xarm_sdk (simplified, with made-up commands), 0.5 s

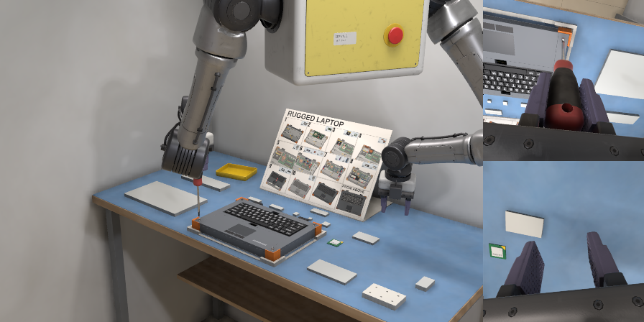R 171 -282 119, 14 -11 -98, -62 -79 0, 52. L 454 219 211, 0 1 -100, 87 49 0, 31. Base. Camera -1154 623 829, 89 -30 -34, -32 -95 -1
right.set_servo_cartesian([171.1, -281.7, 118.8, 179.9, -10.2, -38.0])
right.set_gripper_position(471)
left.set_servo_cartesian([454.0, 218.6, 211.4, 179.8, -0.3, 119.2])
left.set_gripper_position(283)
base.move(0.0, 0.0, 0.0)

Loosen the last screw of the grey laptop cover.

right.set_servo_cartesian([171.3, -281.1, 118.7, 180.0, -10.2, -38.0])
left.set_servo_cartesian([455.4, 218.7, 216.8, 179.9, -0.2, 50.1])
left.set_gripper_position(0)
base.move(-0.1, -0.1, 0.0)
